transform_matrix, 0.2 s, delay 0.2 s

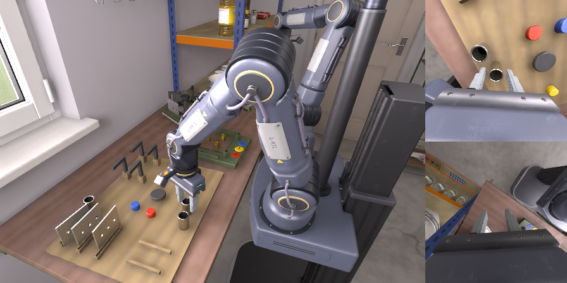R 191 -483 1114, 0 0 -100, -58 82 0, 40. L 347 217 911, 0 0 -100, 90 -44 0, 47. Base. Camera 112 713 1482, 26 -80 -54, -95 -31 2
right matrix: -0.817 -0.577 0.000 0.191 -0.577 0.817 0.002 -0.483 -0.001 0.002 -1.000 1.114; gripper: 0.040
left matrix: 0.437 0.899 0.003 0.347 0.899 -0.437 -0.001 0.217 0.000 0.003 -1.000 0.911; gripper: 0.047
base: 0.000 0.000 0.000

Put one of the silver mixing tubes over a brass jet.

right matrix: -0.817 -0.577 -0.001 0.191 -0.577 0.817 0.003 -0.484 -0.001 0.003 -1.000 1.114
left matrix: 0.438 0.899 0.004 0.346 0.899 -0.438 -0.001 0.217 0.001 0.004 -1.000 0.907
